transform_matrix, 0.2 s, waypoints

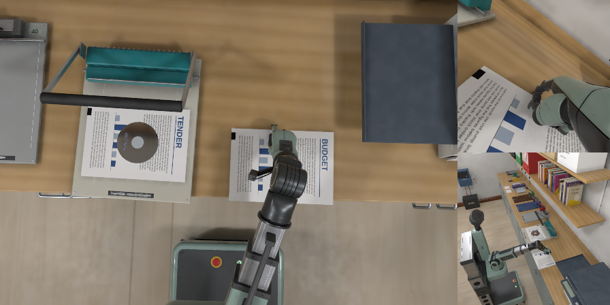R 622 -132 12, -6 1 -100, 100 -8 -6, 0, tips 32 78 95, 29 110 121, 5 40 64, -10 37 58. Camera 479 -10 1130, 11 1 -99, 3 -100 -1
matrix: 0.081 0.995 -0.058 0.622 0.997 -0.081 0.005 -0.132 0.001 -0.058 -0.998 0.012; gripper: 0.000; thumb: 0.032 0.078 0.095; index: 0.029 0.110 0.121; middle: 0.005 0.040 0.064; ring: -0.010 0.037 0.058

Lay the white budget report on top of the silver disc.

matrix: 0.084 0.994 -0.066 0.597 0.996 -0.084 0.005 -0.136 -0.001 -0.066 -0.998 0.015; thumb: 0.032 0.078 0.094; index: 0.028 0.108 0.122; middle: 0.005 0.040 0.065
